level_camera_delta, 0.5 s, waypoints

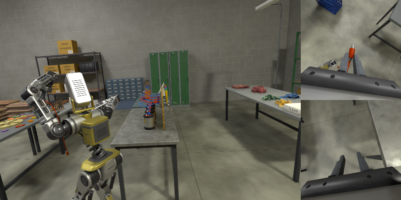R -615 597 1695, 2 86 50, 100 0 -5, 36. L -885 222 1352, -48 87 -15, -30 0 95, 15. Base. Camera 1500, -2 21 98, 100 7 0

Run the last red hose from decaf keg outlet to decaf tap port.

R499500500499500500500 L499501501500501500485 B521500483
